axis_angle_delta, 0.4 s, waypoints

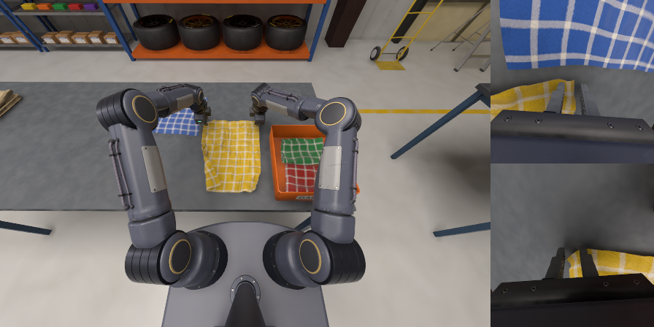R 683 -67 842, 35 0 -94, -94 0 -35, 24. L 685 206 843, 35 0 -94, 94 0 35, 25. Base. Head 0 58. Camera 43 0 1452, 53 0 -85, 0 -100 0

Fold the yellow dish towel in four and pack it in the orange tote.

right position: 0.6 0.0 4.8; rotation: 0.01 1.00 0.02 2.5
left position: 0.5 0.0 4.8; rotation: 0.00 1.00 -0.01 2.4
base: 0.0 0.0 0.0
head: 0.0 -0.1
